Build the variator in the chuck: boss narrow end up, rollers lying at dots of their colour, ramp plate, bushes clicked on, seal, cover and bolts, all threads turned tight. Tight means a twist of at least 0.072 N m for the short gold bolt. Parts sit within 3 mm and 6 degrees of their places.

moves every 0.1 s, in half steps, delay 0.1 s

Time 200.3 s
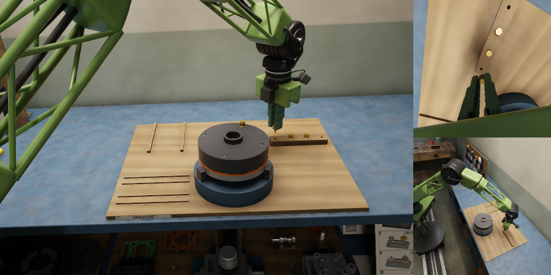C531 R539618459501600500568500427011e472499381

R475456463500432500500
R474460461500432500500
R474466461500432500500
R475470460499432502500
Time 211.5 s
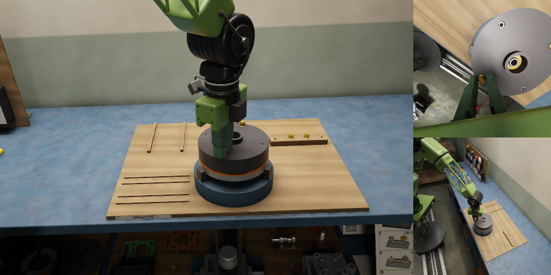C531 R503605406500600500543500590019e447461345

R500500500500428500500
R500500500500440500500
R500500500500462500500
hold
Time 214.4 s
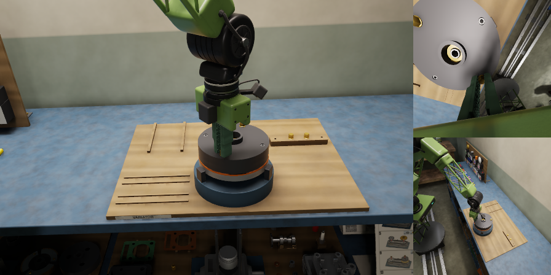C531 R503605406500600500554500416011e447461345

R500500500500584500500
R500500500500584500500
R500500500500582500500
R500500500500582500500
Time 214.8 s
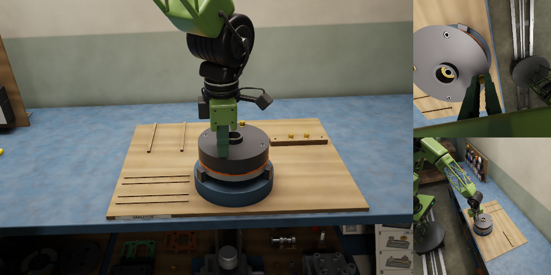C531 R503605406500600500495500400011e447461345

R500500500500582500500
R500500500500582500500
R500500500500582500500
R500500500500584500500
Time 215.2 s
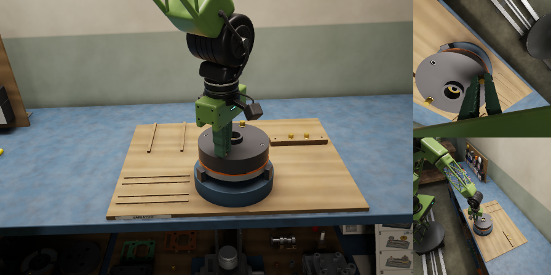C531 R503605406500600500438500421011e447461345

R500500500500584500500
R500500500500582500500
R500500500500582500500
R500500500500582500500
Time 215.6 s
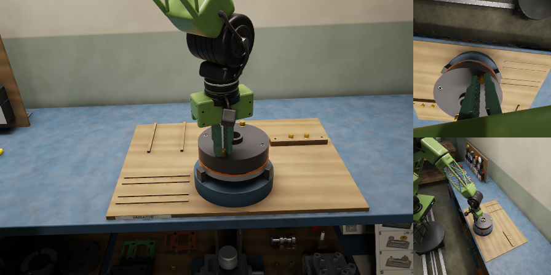C531 R503605406500600500404500472011e447461345

R500500500500582500500
R500500500500576500500
R500500500500564500508
R500500500500544500500
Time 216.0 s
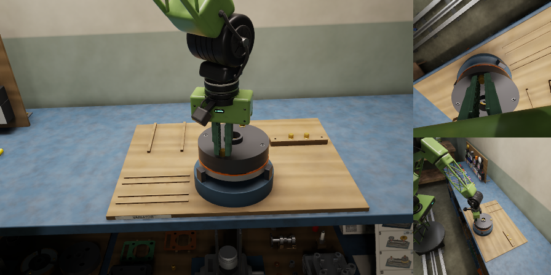C531 R503605406500600500405500530011e447461345

R500500500500522500500
R500500500500494500500
R500500500500466500500
R500500500500444500500
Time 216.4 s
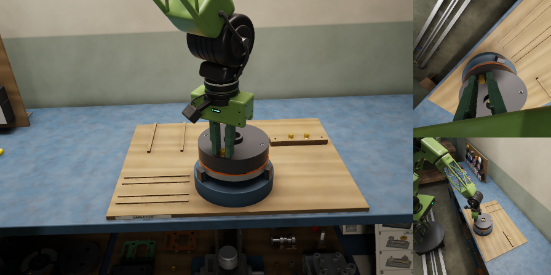C531 R503605406500600500412500547019e447461345

R500500500500428500500
R500500500500418500500
R500500500500416500500
R500500500500418500500
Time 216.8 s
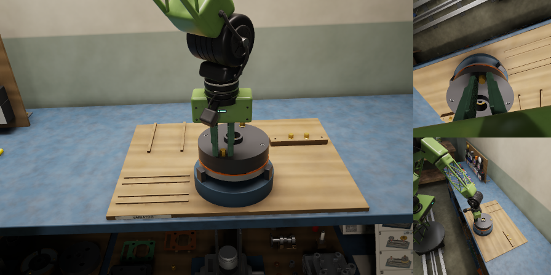C531 R503605406500600500400500498019e447461345

R500500500500418500500
R500500500500416500500
R500500500500416500500
R500500500500418500500
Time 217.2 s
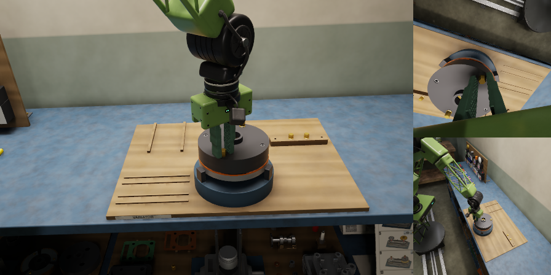C531 R503605406500600500420500441019e447461345

R500500500500418500500
R500500500500416500500
R500500500500416500500
R500500500500418500500
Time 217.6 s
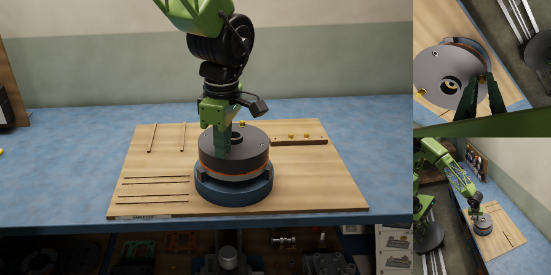C531 R503605406500600500469500405019e447461345

R500500500500418500500
R500500500500418500500
R500500500500416500500
R500500500500416500500
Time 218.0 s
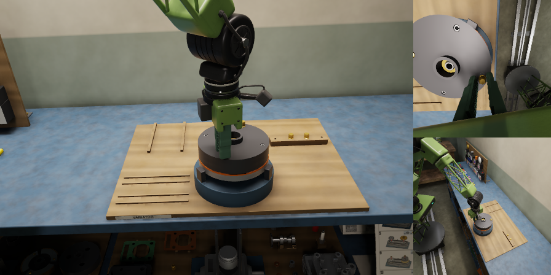C531 R503605406500600500530500405019e447461345

R500500500500418500500
R500500500500418500500
R500500500498416499500
R500500500498416499500
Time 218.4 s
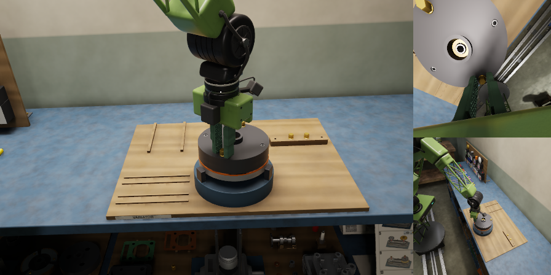C531 R503605406500600501580500440019e447461345

R500500500500418500500
R501500498500418500500
R500500500500416500500
R500500500500416500500
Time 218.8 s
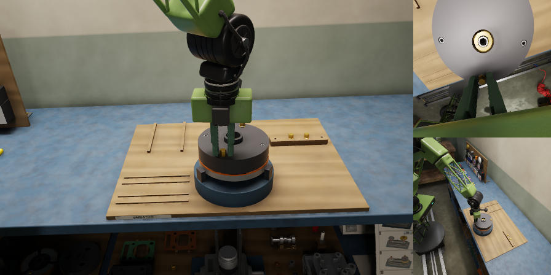C531 R503605406500600500600500497019e447461345

R500500500500418500500
R500500500500418500500
R500500500500418500500
R500500500500416500500
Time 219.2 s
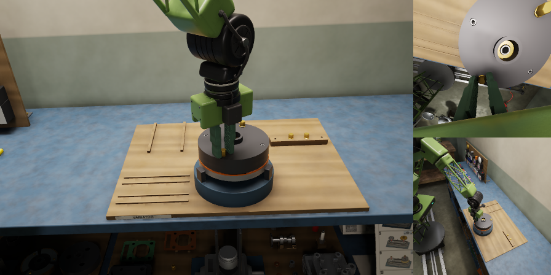C531 R503605406500600500583500556019e447461345

R500500500500416500500
R500500500500418500500
R500500500500424500500
R500500500500434500500
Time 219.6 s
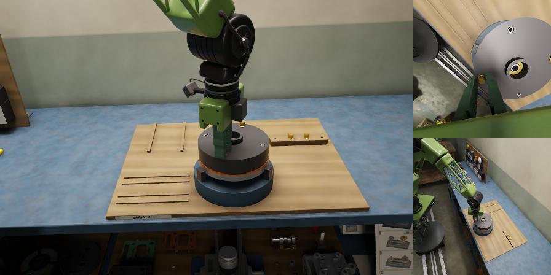C531 R503605406500600500535500594019e447461345

R500500500500452500500
R500500500500476500500
hold
hold
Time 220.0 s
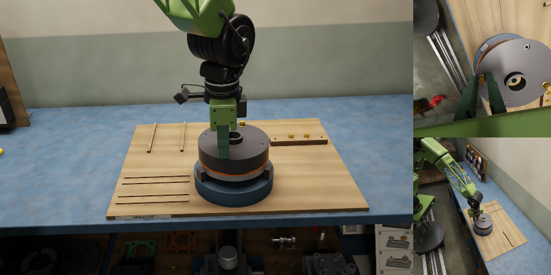C531 R503605406500600500500500600019e447461345

R500500500500504500490
R500500500500510500500
R500500500500524500500
R500500500500540500500
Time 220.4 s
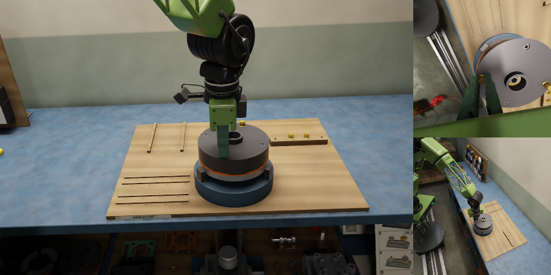C531 R503605406500600500503500600012e447461345

R500500500500560500500
R500500500500576500497
R500500500500582500500
R500500500500582500500
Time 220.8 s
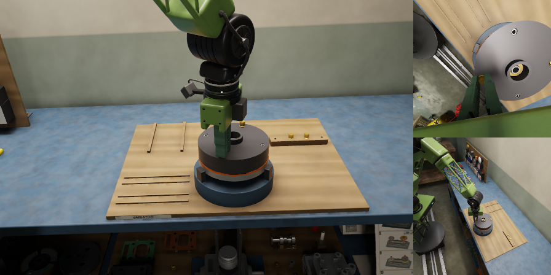C531 R503605406500600500543500590012e447461345

R500500500500582500500
R500500500500582500500
R500500500500582500500
R500500500500584500500
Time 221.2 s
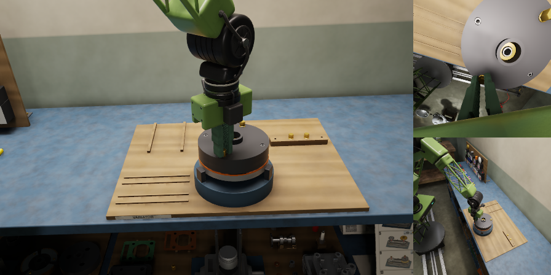C531 R503605406500600500587500549011e447461345

R500500500500584500500
R500500500500582500500
R500500500500582500500
R500500500500582500500
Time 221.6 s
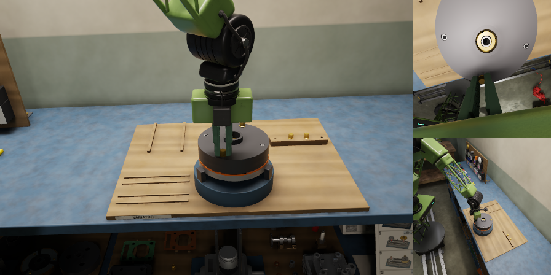C531 R503606406500600500599500489011e447461345

R500500500500582500500
R500500500500582500500
R500500500500584500500
R500500500500584500500
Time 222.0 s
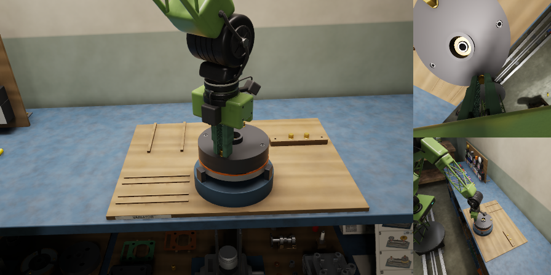C531 R503606406500600500575500434011e447461345

R500500500500582500500
R500500500500582500500
R500500500500582500500
R500500500500582500500
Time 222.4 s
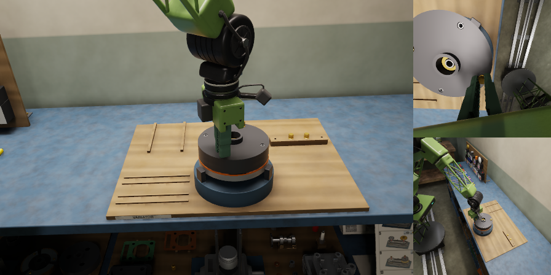C531 R503606406500600500523500403011e447461345

R500500500500584500500
R500500500500584500500
R500500500500582500500
R500500500500582500500
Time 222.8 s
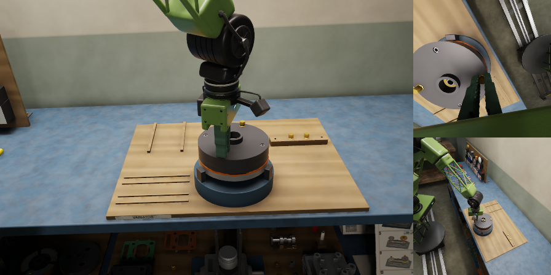C531 R503606406500600500462500408011e447461345

R500500500500582500500
R500500500500582500500
R500500500500582500500
R500500500500584500500
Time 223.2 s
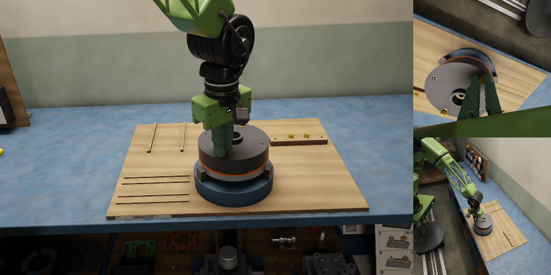C531 R503606406500600500412500453011e447461346

R500500500500584500500
R500500500500582500500
R500500500500582500500
R500500500500572500500
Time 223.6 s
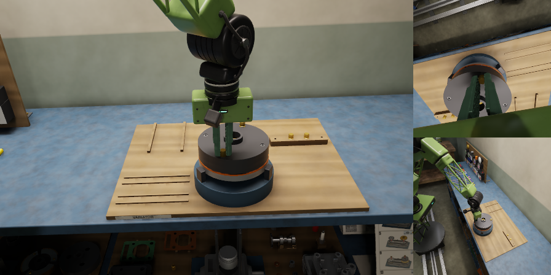C531 R503606406500600500400500505011e447461346

R500500500500560500508
R500500500500540500500
R500500500500518500500
R500500500500488500500
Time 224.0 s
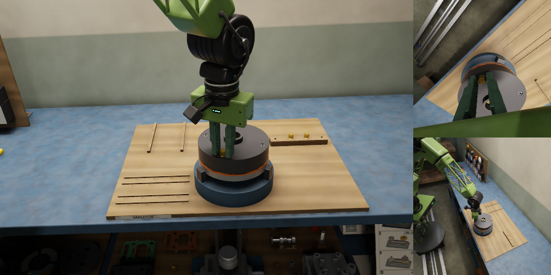C531 R503606406500600500412500548019e447461346

R500500500500462500500
R500500500500440500500
R500500500500424500500
R500500500500418500500
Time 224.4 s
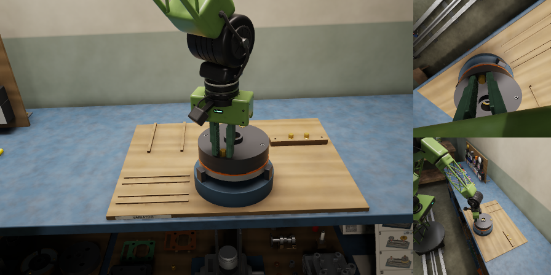C531 R503606406500600500403500526019e447461346

R500500500500416500500
R500500500500416500500
R500500500500418500500
R500500500500418500500
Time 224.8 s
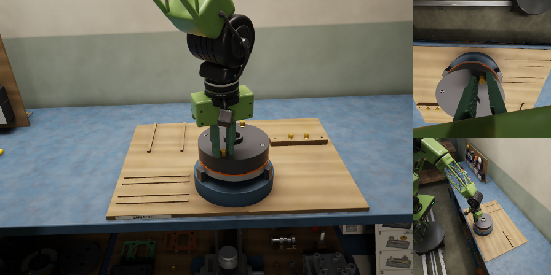C531 R503606406500600500406500465019e447461346

R500500500500416500500
R500500500500416500500
R500500500500418500500
R500500500500418500500
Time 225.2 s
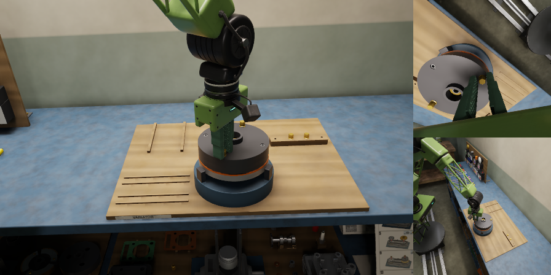C531 R503606406500600500444500417019e447461346

R500500500500418500500
R500500500500416500500
R500500500500416500500
R500500500500418500500
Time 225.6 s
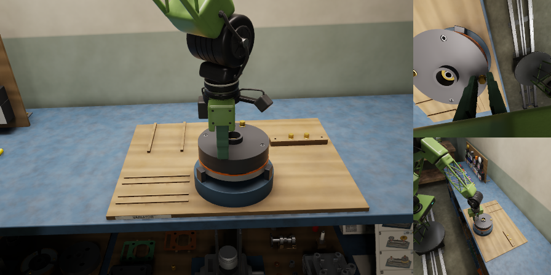C531 R503606406500600500503500400019e447461345

R500500500500418500500
R500500500500416500500
R500500500500416500500
R500500500500418500500
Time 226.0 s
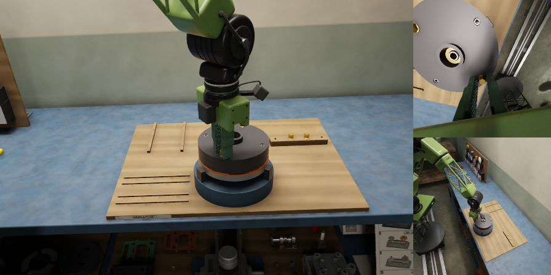C531 R503606406500600500566500425019e447461345

R500500500500418500500
R500500500500418500500
R500500500500416500500
R500500500500416500500
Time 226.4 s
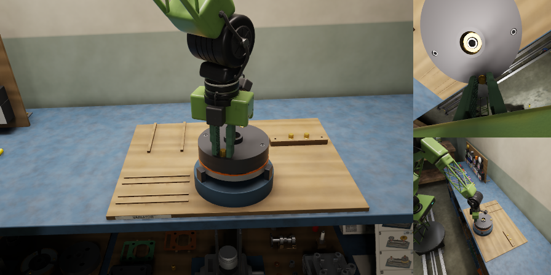C531 R503606406500600500595500470019e447461345

R500500500498418499500
R500500500498418499500
R500500500500416500500
R501500498500416500500
